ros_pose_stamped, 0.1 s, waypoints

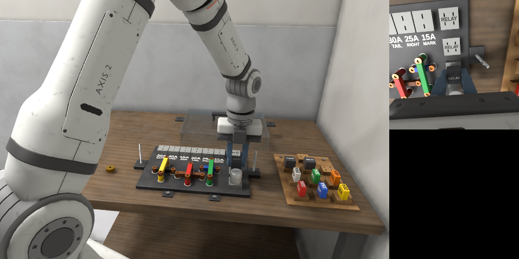R 534 -120 54, 0 0 -100, 37 -93 0, 27. Base. Camera -94 -317 458, 80 42 -43, 47 -88 1
pose: {position: {x: 0.5338, y: -0.1198, z: 0.0542}, orientation: {x: -0.983, y: -0.186, z: 0.000, w: 0.000}}
gripper: {position: 0.0267}
base: {forward: 0.0000, left: 0.0000, turn_left: 0.000}

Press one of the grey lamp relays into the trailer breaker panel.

pose: {position: {x: 0.5339, y: -0.1196, z: 0.0499}, orientation: {x: -0.982, y: -0.186, z: 0.004, w: 0.001}}
gripper: {position: 0.0003}
base: {forward: 0.0002, left: 0.0000, turn_left: 0.000}
